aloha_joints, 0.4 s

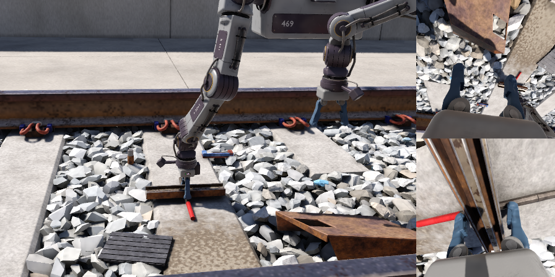R joints 14 9 -19 52 -17 40 -84, -63 -345 30, 0 0 -100, -100 0 0, 72. L joints 96 -5 67 107 66 1 20, 255 -11 369, 0 0 -100, 0 -100 0, 72. Torso joints 12. Base. Camera 1366 -560 737, -92 18 -34, 18 98 3
[1.667, -0.094, 1.177, 1.859, 1.158, 0.019, 0.358, 1.00, 0.248, 0.153, -0.335, 0.904, -0.293, 0.698, -1.468, 1.00, 0.012, 0.000, 0.000, 0.000]

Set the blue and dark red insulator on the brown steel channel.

[1.560, -0.112, 1.006, 1.975, 1.049, 0.223, 0.160, 1.00, 0.409, 0.159, -0.321, 1.234, -0.401, 0.838, -1.443, 1.00, 0.012, 0.000, 0.000, 0.000]
